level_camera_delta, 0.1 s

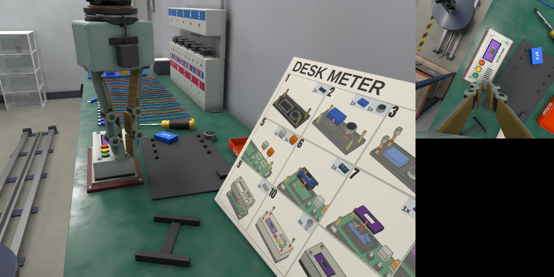R -166 267 574, 0 100 0, 78 0 63, 15. Base. Camera 346, 1 40 92, 100 -1 0

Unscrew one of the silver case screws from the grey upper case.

R500500500500540500500
